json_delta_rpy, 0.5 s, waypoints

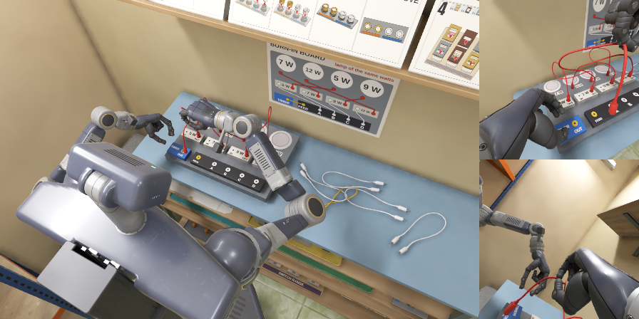R 443 175 264, -1 67 -75, 0 75 67, 0, tips 18 38 107, 19 51 108, 7 45 63, -10 43 56, -22 42 51. L 430 291 137, -2 -50 -87, -100 7 -2, 26, tips 15 -26 124, 24 -67 125, 7 -68 126, -10 -41 66, -21 -39 60. Base. Camera -112 -419 1202, 44 33 -83, 47 -88 -9

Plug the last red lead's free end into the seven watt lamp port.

{"right": {"position": {"x": 9.8, "y": 70.9, "z": -26.9}, "rotation": {"roll": 0.3, "pitch": -0.2, "yaw": -0.3}, "thumb": {"thumb_x": 0.8, "thumb_y": 8.1, "thumb_z": -4.9}, "index": {"index_x": 2.1, "index_y": -8.0, "index_z": -5.6}, "middle": {"middle_x": 0.0, "middle_y": -0.2, "middle_z": 0.2}, "ring": {"ring_x": 0.3, "ring_y": -0.3, "ring_z": 0.1}, "little": {"little_x": 0.7, "little_y": -0.9, "little_z": 0.7}}, "left": {"position": {"x": -0.1, "y": 14.0, "z": 4.4}, "rotation": {"roll": -0.2, "pitch": 1.1, "yaw": 1.8}, "thumb": {"thumb_x": -0.2, "thumb_y": 0.2, "thumb_z": 0.0}, "index": {"index_x": 0.0, "index_y": -0.1, "index_z": 0.0}, "little": {"little_x": 0.3, "little_y": -0.1, "little_z": 0.1}}, "base": {"forward": 0.0, "left": 0.1, "turn_left": 0.0}}
